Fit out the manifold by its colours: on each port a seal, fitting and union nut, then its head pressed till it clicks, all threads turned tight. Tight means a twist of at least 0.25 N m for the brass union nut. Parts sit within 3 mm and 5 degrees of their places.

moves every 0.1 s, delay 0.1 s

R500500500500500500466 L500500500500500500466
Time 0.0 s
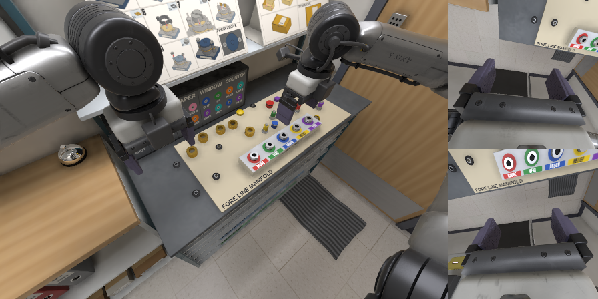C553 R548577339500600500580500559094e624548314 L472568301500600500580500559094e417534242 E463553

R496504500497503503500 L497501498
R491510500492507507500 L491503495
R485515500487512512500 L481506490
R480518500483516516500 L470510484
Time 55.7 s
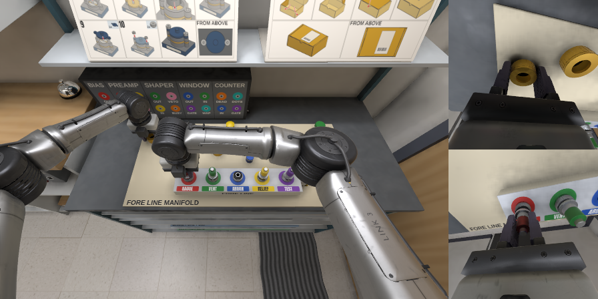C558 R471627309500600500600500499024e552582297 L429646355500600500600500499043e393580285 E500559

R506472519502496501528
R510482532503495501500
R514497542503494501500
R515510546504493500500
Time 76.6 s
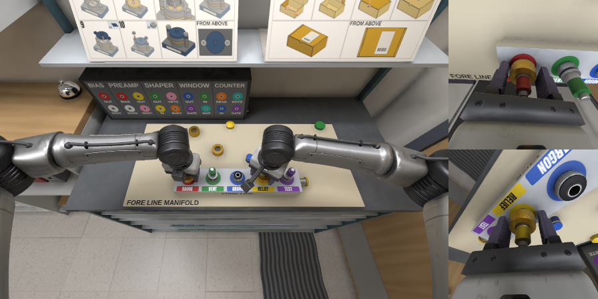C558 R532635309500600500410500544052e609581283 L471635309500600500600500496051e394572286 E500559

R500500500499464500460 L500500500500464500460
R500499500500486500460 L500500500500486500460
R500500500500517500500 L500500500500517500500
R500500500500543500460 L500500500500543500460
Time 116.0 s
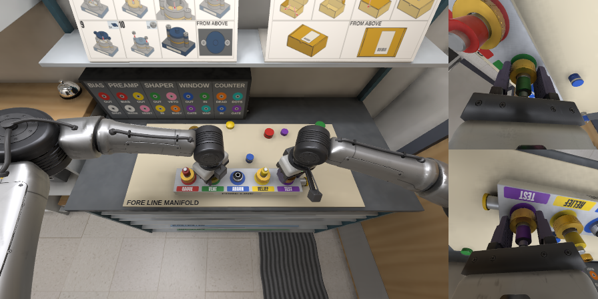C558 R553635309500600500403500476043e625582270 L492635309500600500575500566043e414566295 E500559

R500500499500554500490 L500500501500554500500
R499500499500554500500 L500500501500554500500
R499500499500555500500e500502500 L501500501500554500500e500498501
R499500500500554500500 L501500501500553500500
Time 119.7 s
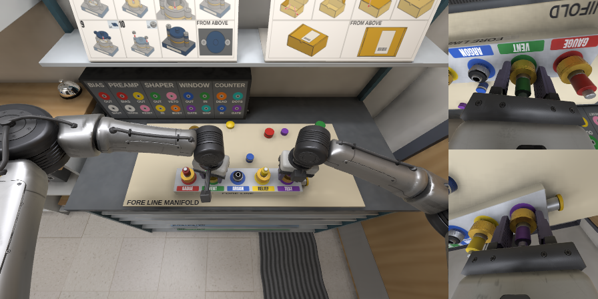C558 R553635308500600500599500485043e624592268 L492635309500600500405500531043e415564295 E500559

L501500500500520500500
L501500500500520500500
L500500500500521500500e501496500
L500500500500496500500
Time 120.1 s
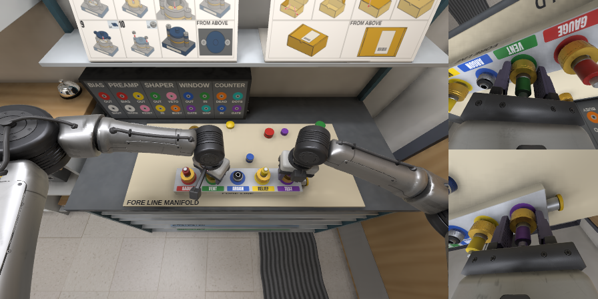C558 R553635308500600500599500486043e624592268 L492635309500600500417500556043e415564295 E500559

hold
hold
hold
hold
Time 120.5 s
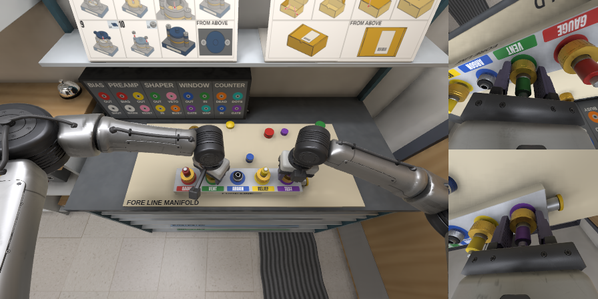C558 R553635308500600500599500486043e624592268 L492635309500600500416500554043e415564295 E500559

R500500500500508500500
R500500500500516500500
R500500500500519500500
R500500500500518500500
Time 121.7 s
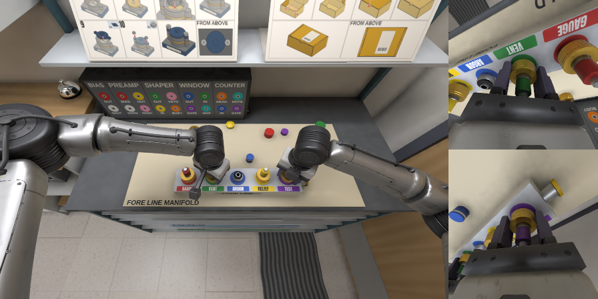C558 R553635308500600500583500444043e624594268 L492635309500600500416500554043e415564295 E500559

R501500500500514500500
R501500500500509500500
R501500500500507500500
R501500500500506500500
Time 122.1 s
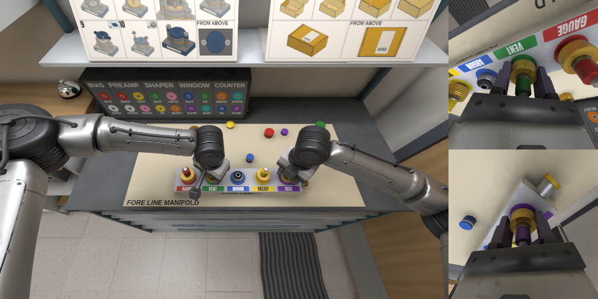C558 R553635308500600500572500430043e623595267 L492635309500600500416500554043e415564295 E500559

R501500500500506500500
R501500500500507500500
R501500500500512500500
R501500500500517500500
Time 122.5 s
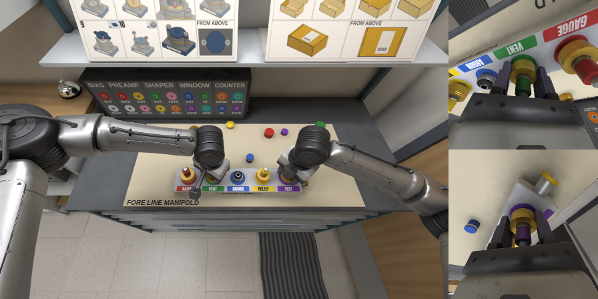C558 R553635308500600500564500423043e623595267 L492635309500600500416500554043e415564295 E500559

R501500500500519500500e500499500
R501500500500519500500
R501500500500519500500
R501500500500519500500
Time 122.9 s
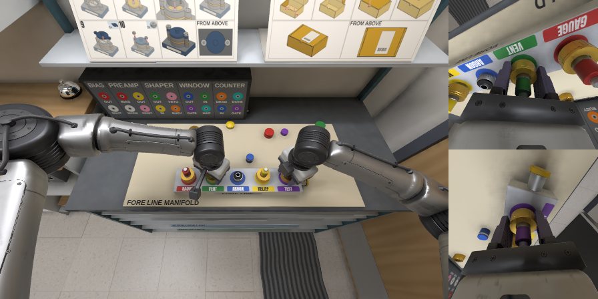C558 R553635308500600500540500408043e623595267 L492635309500600500416500554043e415564295 E500559

R501500500500520500500
R501500500500519500500
R500500500500497500500
hold
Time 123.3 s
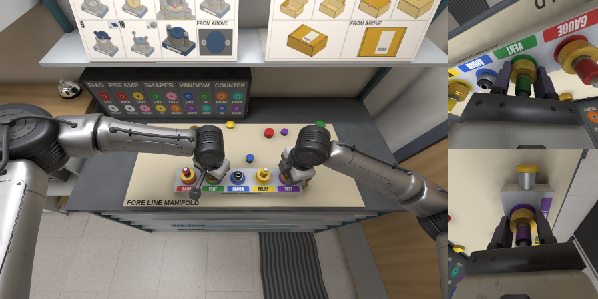C558 R553635308500600500518500402044e623597267 L492635309500600500416500554043e415564295 E500559

hold
hold
hold
R500500500500507500500 L500500500500508500500
R500500500500513500514 L500500500500514500514
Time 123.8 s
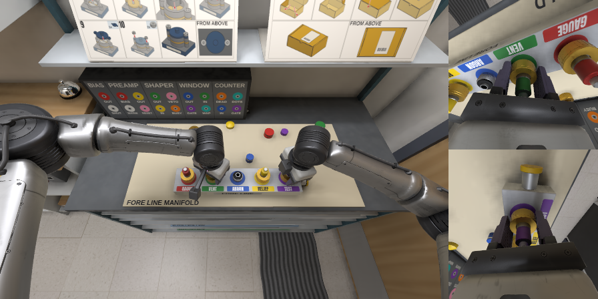C558 R553635308500600500525500403043e623597267 L492635309500600500416500554043e415564295 E500559

R500500500500511500500 L500500500500512500500
hold
R500500500500502500500
hold
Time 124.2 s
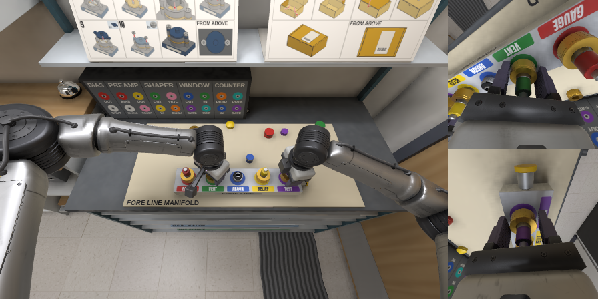C558 R553635308500600500514500401057e623597267 L492635309500600500423500564051e415564295 E500559

hold
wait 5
R500499500 L500499500
R500497500 L500497500500499500500
R500492500500499500500 L500491500500493500500
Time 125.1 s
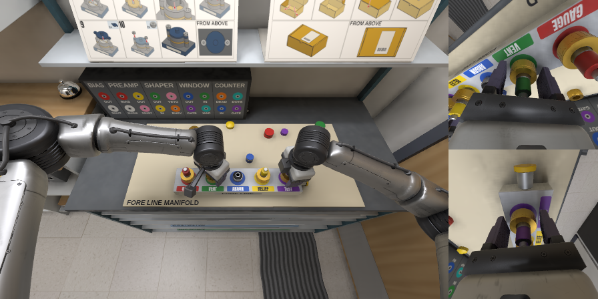C558 R553635308500600500513500401057e623597267 L492635309500600500424500565057e415564295 E500559

R503486501500497500500 L501484501500483500500
R514479506500489500500 L505472504501468499500e502483499
R526476511500479500478 L511463510503455497494e505477499
R539483516500471500500 L522466520504448495500e516481502
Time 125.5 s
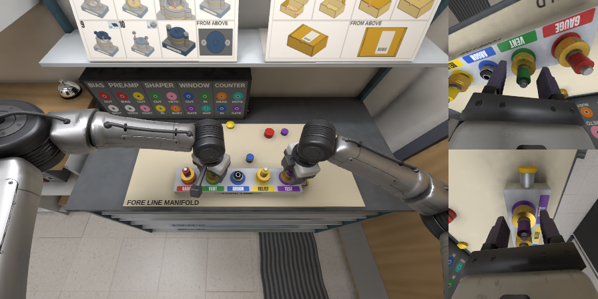C558 R555629309500600500521500402057e624594267 L492628310500600501410500543057e415560295 E500559

R546493519500466500500 L531477529504445494500e526488505
R549501520500463500500 L537490533504445493500e534496507
R550505521500460500500 L539498535504445491500e536502507
R549507521501460500500 L538505535503446489500e535508506
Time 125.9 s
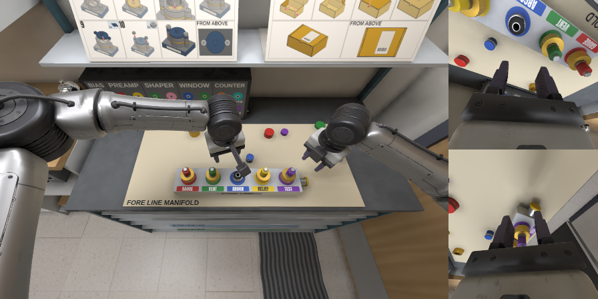C558 R574625317499600500564500423035e632588260 L504617321505599509407508465051e425554297 E500559

R548508520501460499500 L538507535503446487500e536511505
R548509520500462499500 L538509535502446486500e538514504
R546509519500467500500 L538510535501447485500e540514502
R538510516501474500500 L538511535500447483500
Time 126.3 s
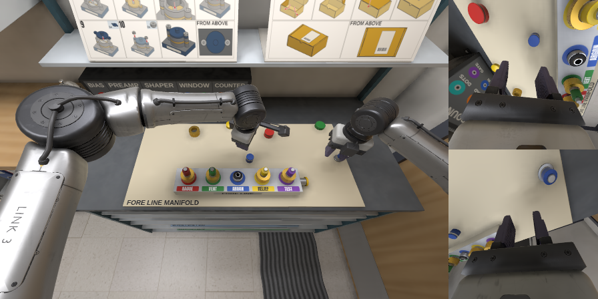C558 R595628326500600499596500471035e636586255 L521619336512597519464522409051e441558299 E500559

R529510512501482499500 L537513534500447482500
R517508507500490499500 L536518533498448481500
R507506503 L534523531497449480500e545526491
R502504501 L526527524497455482500
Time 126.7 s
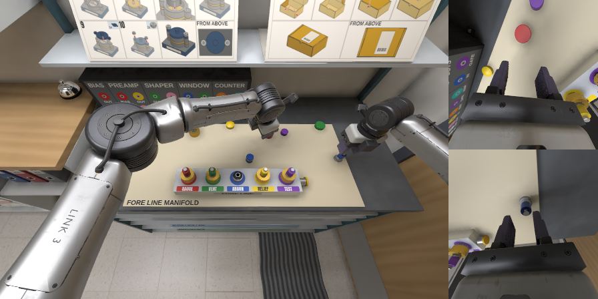C558 R608632331500600500600500499035e636586255 L538625351518594529544519412051e459568298 E500559

L516527516497464485500
L507521508498478491500
L502513503499491496500
L500506501
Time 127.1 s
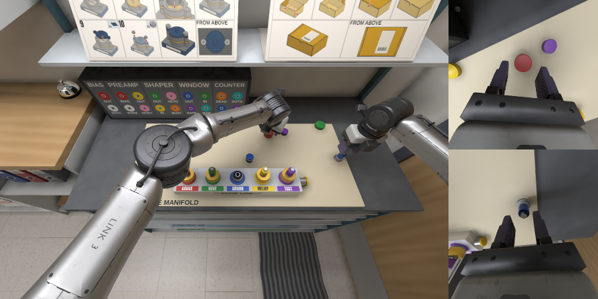C558 R609633331500600500600500500035e636586255 L546635358520592534585501447051e472577294 E500559

hold
L500501500500500500500
hold
hold
hold
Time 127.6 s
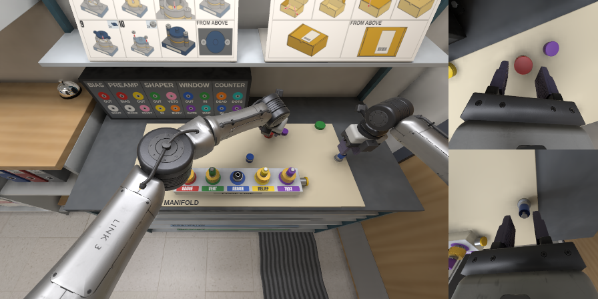C558 R609633331500600500600500499035e636586255 L546636358521591535586500449051e472578294 E500559

hold
R501505500 L501504500
R501511500 L502509501
R501517500 L502515502
R501520500 L502518503
R501518500 L502515503501500500500
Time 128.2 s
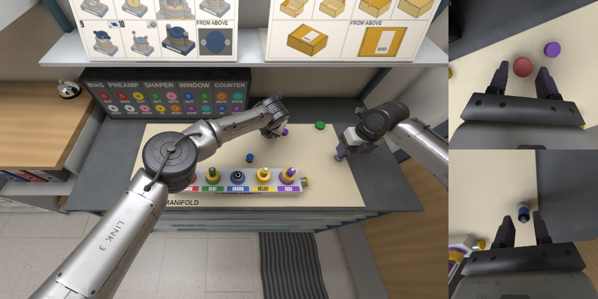C558 R609637331500600500600500499035e636587254 L546640359521591535586500449051e474581293 E500559

R500512500501500500465 L502510502501500500460
R500506500 L500506502500500500460
R500503500 L500504501500500500460
R500502500
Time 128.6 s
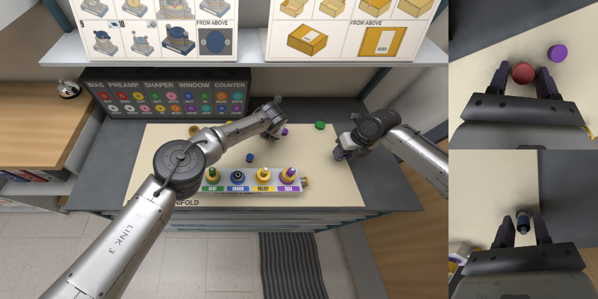C558 R609643331500600500600500500033e636590254 L547645360521591535586500449051e478585291 E500559

hold
L500500500500500500460
L500500500500500500463
hold
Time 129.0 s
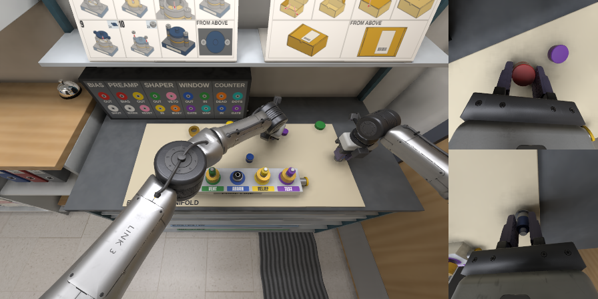C558 R609643331500600501600500500021e636590254 L547646360521591535586500449036e478585290 E500559

hold
R500494500 L500493500
R498486499e502492500 L498486499
R487477497e501489503 L489477494500498500500
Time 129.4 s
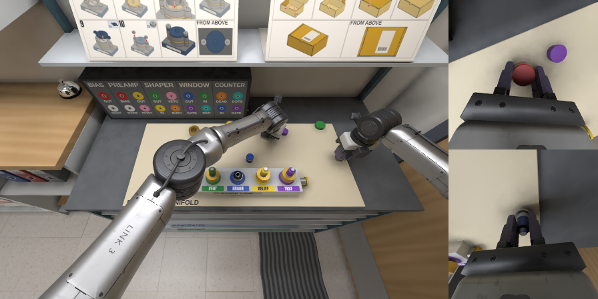C558 R609641331500600500600500499021e636589254 L547644360521591535586500449036e478584291 E500559

R475472495 L479473487499495500500e459470517
R462473492 L467473480499494500500e449466517
R454478490 L460479474499493501500e446468513
R451483488 L458483471499492501500
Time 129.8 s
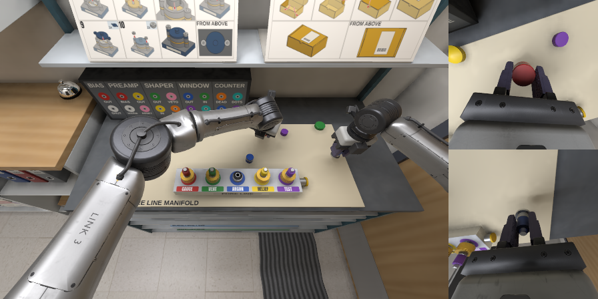C558 R597631328501600501600499499021e636586255 L537633353518591537589500455036e462573297 E500559

R451485488 L458485471499491500500
R451486488 L457486471499491500500
R450487488 L456487472499490500500
R449488488 L456488472499490500500e458480495
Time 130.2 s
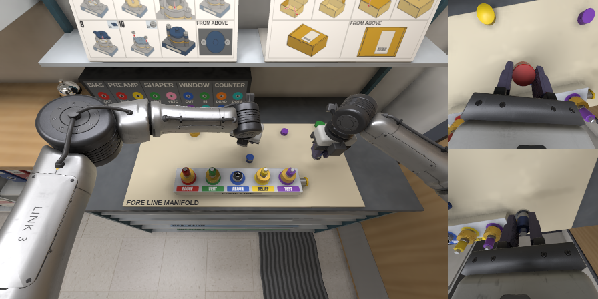C558 R575624323500600501600500499021e631586262 L518626341513591538594500467036e440563299 E500559

R450487488 L457488471499490501500
R450487489 L457488471499490501500
R450488489e473499525 L457488471500490500500
R450488488e472494525 L456487471500491500500
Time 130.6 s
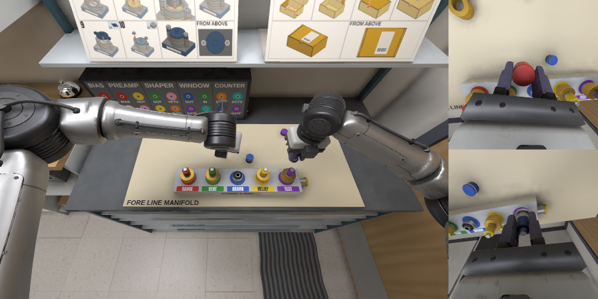C558 R553619318501600501600499499021e621587272 L500621329507592539598500481036e422555296 E500559

R450487488e471486525 L456487471500491500500
R450488488e467486525 L457489472500492500500
R450490488e465493523 L459491473500493500500
R450496488e464493521 L465494477500494501500
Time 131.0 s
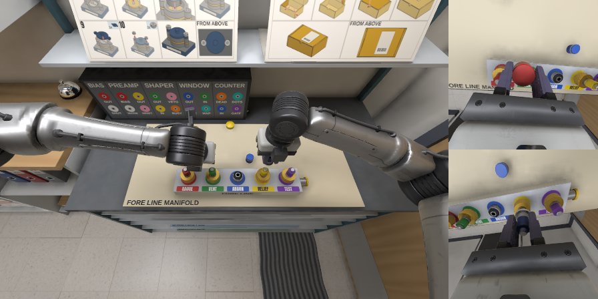C558 R531614313501600501600499499021e608582283 L481616316503591541600500493036e404550290 E500559

R452503489e464489519 L473498482500496501500
R465512492e472495513 L484501489500498500500
R479517495e483507506 L492503495
R491515497e491509502
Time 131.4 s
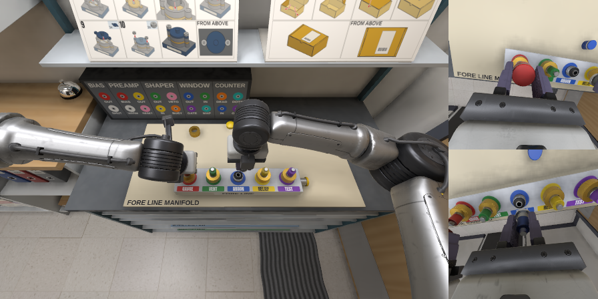C558 R514616309501600501600499499021e594579291 L471615310501591541600500498036e394549284 E500559

R497509499 L500501499
R500504501
R500501501
hold
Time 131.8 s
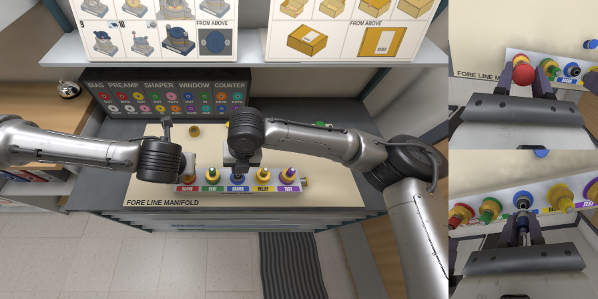C558 R512620309500600500600500499021e591582292 L471615309501591541600500499036e393549283 E500559

hold
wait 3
R500506500 L500505500
R500512500 L501511500
R501515500 L501512500
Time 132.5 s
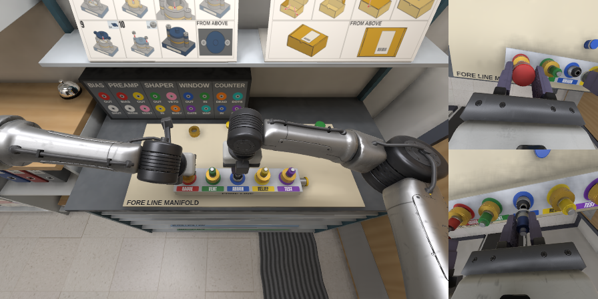C558 R512622309500600500600500499021e591583291 L471617309501591541600500499036e393550284 E500559

R501515501 L500510500
R500512501 L500508500
R499508500 L500506500
R500506500 L500504500
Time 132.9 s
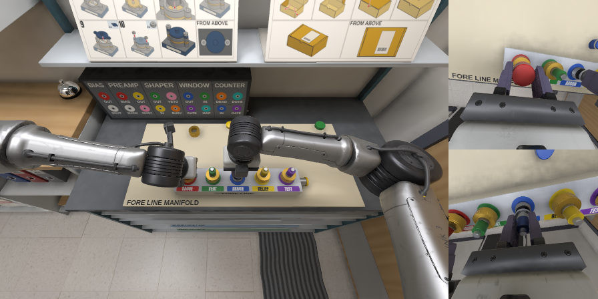C558 R512627309500600500600500499021e592586291 L471621310500591541600500499036e394553285 E500559

R500506500
hold
hold
R500501500500500500514 L500504500e502499501
L500508499
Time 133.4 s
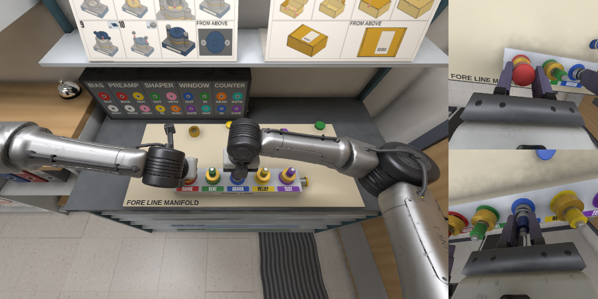C558 R512629309500600500600500499021e591587291 L471622310501591541600500499036e394554285 E500559

L500512499
R501500499 L500515499
R501498498 L500515498
R501497498 L500514498
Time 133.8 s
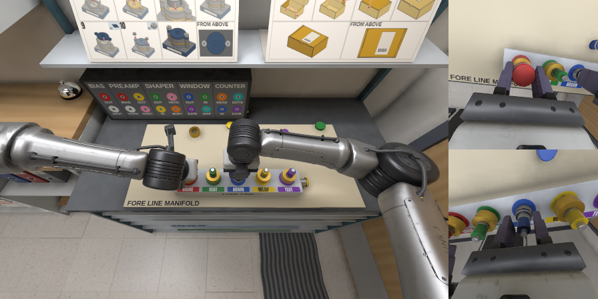C558 R512629309500600501600500500035e592588290 L471622309501590543600500498036e394554285 E500559

R501491499 L500510498
R501484501 L500506499497499500514
R500475512502500500500 L500503499
R498472527504500501513 L500501499
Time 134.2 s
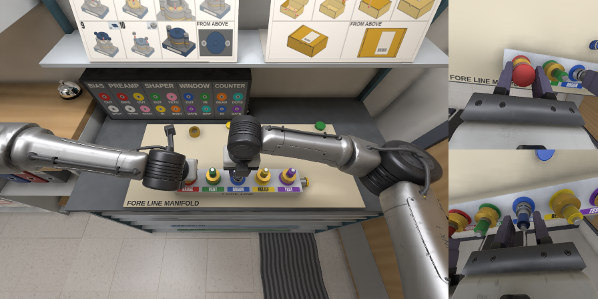C558 R512625310500600501600500499035e592585291 L471622310501591542600500499036e394554285 E500559

R497484542505500501500
R496500552506500500500 L500498501
R495513555507500500500e481499506
R495520554507500501500e481502505
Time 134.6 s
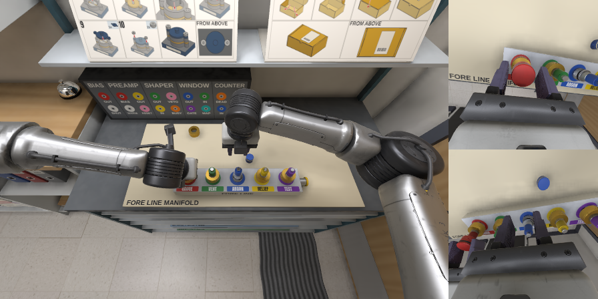C558 R511619326499600507600501500038e587581293 L471622310500591541600500499050e394554285 E500559

R496522554508500501500
R496523554508500500500
R496525553507500500500
R496525551507500501500
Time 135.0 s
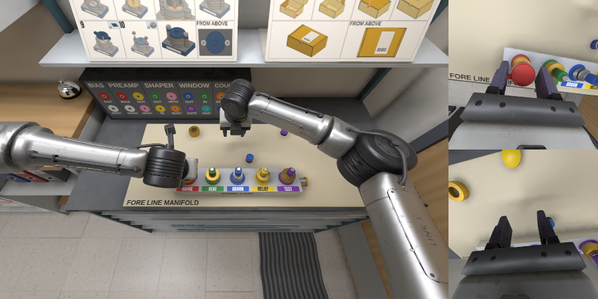C558 R509627350499598517600501499048e577583296 L471622309500591541600500499050e394554285 E500559

R496523543506500501500
R497520532504500500500
R498515520
R499510510502500500500
